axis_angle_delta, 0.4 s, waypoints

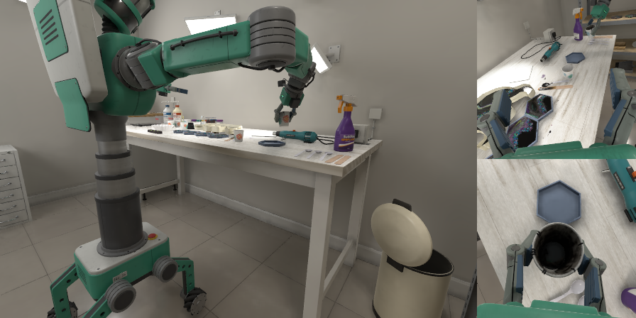R 502 -462 928, 35 49 -80, 81 -59 0, 42. L 412 93 1053, 48 -86 -19, -87 -49 2, 116. Base. Camera -340 -928 974, 75 62 -23, 64 -77 1

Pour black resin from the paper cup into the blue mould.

right position: 2.9 4.0 -3.4; rotation: -0.82 0.57 -0.01 17.0; gripper: 4.2
left position: 0.0 0.0 0.0; rotation: -0.89 -0.17 -0.42 0.1
base: 0.0 0.0 0.0
